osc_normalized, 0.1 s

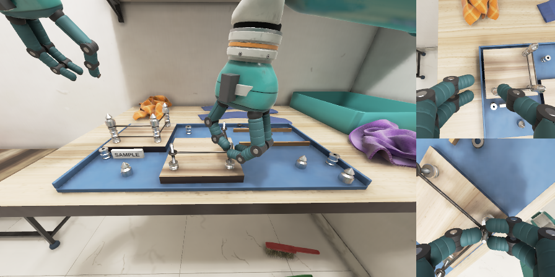R 406 -45 63, 8 8 -99, -70 -71 -11, 4, tips 0 -13 130, 12 8 131, -12 8 131. L 519 256 195, 45 -5 -89, -11 -99 0, 29, tips 0 23 145, 12 -22 146, -12 -23 147. Base. Head -1 28. Camera 193 -1 203, 89 -1 -46, -1 -100 0

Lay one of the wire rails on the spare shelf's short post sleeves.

[0.001, 0.000, -0.025, 0.000, 0.000, 0.000, 1.00, 0.000, 0.000, 0.000, 0.000, 0.000, 0.000, 0.000, 0.000, 0.000, 0.000, 0.000, 0.000, 0.000, 0.000, 0.000, 0.54, 0.000, 0.000, 0.000, 0.000, 0.000, 0.000, 0.000, 0.000, 0.000, 0.000, 0.000, 0.000, 0.000, 0.000]
